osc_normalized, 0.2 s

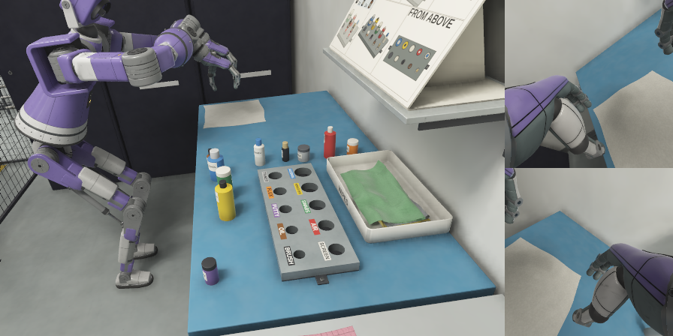R 572 -82 156, 6 0 -100, 100 -1 6, 64, tips 15 7 124, 21 86 125, 4 87 125, -13 87 122. L 574 104 156, 4 0 -100, -100 1 -4, 65, tips 15 -7 124, 21 -87 125, 4 -87 125, -13 -87 122. Base. Camera 562 -1422 597, 5 85 -52, 99 -11 -8

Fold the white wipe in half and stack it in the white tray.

[0.047, 0.006, -0.131, -0.010, 0.037, 0.014, -0.36, 0.001, -0.009, 0.000, 0.000, 0.000, 0.000, 0.000, 0.000, 0.000, 0.000, 0.000, 0.000, 0.047, 0.012, -0.130, -0.002, 0.023, 0.014, -0.38, 0.000, 0.000, 0.000, 0.000, 0.000, 0.000, 0.000, 0.000, 0.000, 0.000, 0.000, 0.000, 0.000, 0.000, 0.000]
